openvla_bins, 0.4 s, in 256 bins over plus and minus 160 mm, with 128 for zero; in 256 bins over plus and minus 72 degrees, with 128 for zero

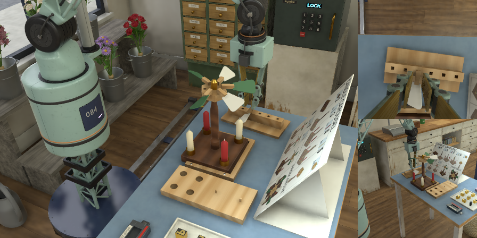R 254 -66 1318, 9 80 60, 81 28 -50, 23. Camera 1666, -7 -81 -58

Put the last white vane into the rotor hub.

129 141 137 128 128 128 33
